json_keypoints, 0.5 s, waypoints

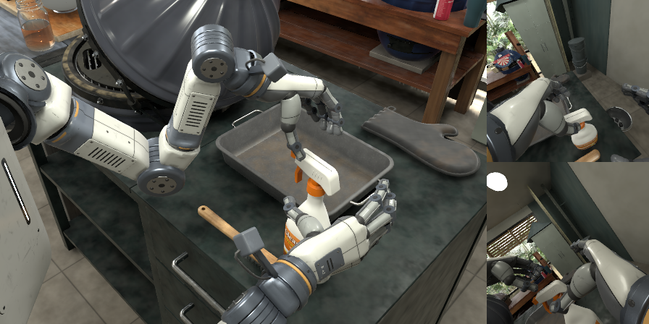R 507 131 293, 12 99 -9, 95 -9 29, 96, tips 15 -21 118, 21 115 119, 4 115 120, -13 116 116, -28 113 96. L 490 234 313, 36 -21 -91, -76 -63 -15, 61, tips 15 -9 125, 21 -85 125, 4 -85 125, -12 -86 122, -27 -88 109. Camera 383 -371 781, -1 76 -65, 100 1 0
{"right": {"points": [493.3, 12.1, 303.5, 452.0, 135.9, 276.1, 562.5, 125.9, 310.1], "thumb": [15.1, -20.6, 118.0], "index": [21.0, 114.9, 119.1], "middle": [3.9, 115.1, 120.0], "ring": [-12.6, 115.7, 116.3], "little": [-28.3, 113.3, 95.8]}, "left": {"points": [446.7, 259.0, 422.2, 458.7, 207.9, 306.9, 520.4, 259.4, 319.2], "thumb": [15.0, -8.5, 124.7], "index": [21.0, -84.9, 125.3], "middle": [4.1, -84.8, 125.4], "ring": [-12.4, -85.8, 121.6], "little": [-27.2, -87.6, 109.3]}}

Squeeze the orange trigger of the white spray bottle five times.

{"right": {"points": [492.9, 12.1, 303.7, 451.5, 135.8, 276.3, 562.0, 125.9, 310.3], "thumb": [14.7, -21.1, 117.9], "index": [20.9, 114.8, 118.7], "middle": [3.9, 115.3, 120.0], "ring": [-12.7, 115.7, 116.3], "little": [-28.2, 113.7, 95.7]}, "left": {"points": [451.4, 254.8, 420.4, 460.0, 203.9, 304.6, 523.3, 254.2, 316.0], "thumb": [15.2, -8.7, 124.7], "index": [21.0, -84.9, 125.4], "middle": [4.1, -84.7, 125.3], "ring": [-12.5, -85.6, 121.6], "little": [-27.2, -87.1, 109.3]}}
